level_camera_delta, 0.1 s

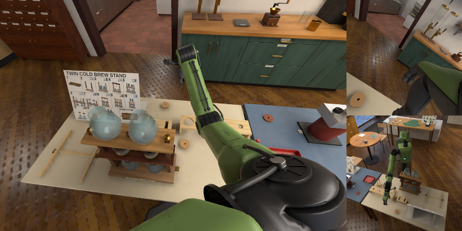R 45 468 614, -2 100 -1, 12 1 99, 72, tips 15 3 124, 24 90 125, 7 90 126, -10 40 66. Base. Head -25 52. Camera 685, 0 79 61, 100 0 0

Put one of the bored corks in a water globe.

R469549512500487499501t499500500i500500500m500500500r500500500
